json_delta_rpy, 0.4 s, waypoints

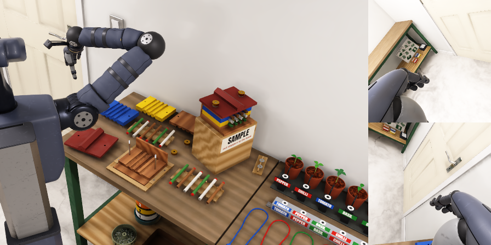R 435 -272 303, 0 0 -100, 100 0 0, 96, tips 15 -12 123, 21 106 124, 4 106 125, -13 107 122, -28 104 102. L 578 169 324, 0 0 -100, -100 0 0, 96, tips 15 12 123, 21 -106 124, 4 -106 125, -13 -107 122, -28 -104 102. Base. Camera -1036 -36 1153, 70 -37 -61, -42 -90 7

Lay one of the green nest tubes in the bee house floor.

{"right": {"position": {"x": 1.0, "y": -2.1, "z": -1.1}, "rotation": {"roll": 0.1, "pitch": 0.0, "yaw": 0.0}}, "left": {"position": {"x": 1.8, "y": -2.6, "z": -1.1}, "rotation": {"roll": 0.1, "pitch": 0.1, "yaw": 0.0}}, "base": {"forward": 0.1, "left": 0.0, "turn_left": -8.9}}
